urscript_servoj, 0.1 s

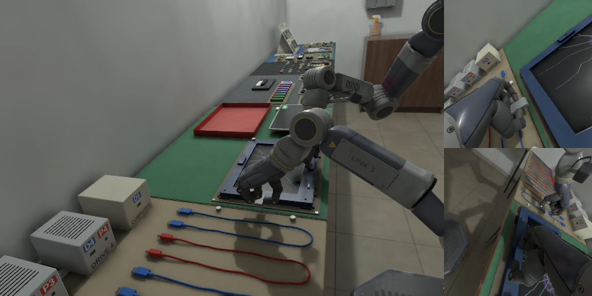R joints 30 33 -66 101 49 -86 -30, 396 -10 25, -2 -10 -99, 21 97 -10, 20, tips 17 24 107, 16 73 109, 6 44 75, -10 40 66, -21 39 60. L joints 57 28 -70 105 16 -78 20, 500 209 24, 0 0 -100, -100 1 0, 7, tips 17 -31 107, 19 -62 108, 7 -45 62, -10 -43 56, -22 -41 51. Torso joints 550. Base. Camera 355 759 444, 34 -84 -42, -94 -33 -10
servoj([0.5213, 0.5839, -1.1462, 1.7657, 0.8556, -1.4930, -0.5176]) # right
rq_move(202) # right
set_thumb([0.017, 0.024, 0.107]) # right
set_index([0.016, 0.073, 0.109]) # right
set_middle([0.006, 0.044, 0.075]) # right
set_ring([-0.010, 0.040, 0.066]) # right
set_little([-0.021, 0.039, 0.060]) # right
servoj([0.9997, 0.4941, -1.2140, 1.8307, 0.2779, -1.3582, 0.3541]) # left
rq_move(236) # left
set_thumb([0.017, -0.031, 0.107]) # left
set_index([0.019, -0.062, 0.108]) # left
set_middle([0.007, -0.045, 0.062]) # left
set_ring([-0.010, -0.043, 0.056]) # left
set_little([-0.022, -0.041, 0.051]) # left
set_torso([0.550])
set_base([0.000, 0.000, 0.0000])

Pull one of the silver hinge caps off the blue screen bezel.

servoj([0.5200, 0.5827, -1.1500, 1.7625, 0.8505, -1.4925, -0.5171]) # right
rq_move(199) # right
set_thumb([0.017, 0.023, 0.107]) # right
set_index([0.016, 0.076, 0.110]) # right
set_middle([0.006, 0.044, 0.074]) # right
set_little([-0.021, 0.039, 0.059]) # right
servoj([1.0262, 0.4964, -1.2361, 1.7797, 0.2845, -1.2957, 0.3387]) # left
rq_move(255) # left
set_thumb([0.017, -0.037, 0.104]) # left
set_index([0.020, -0.055, 0.104]) # left
set_middle([0.007, -0.044, 0.063]) # left
set_little([-0.021, -0.040, 0.052]) # left
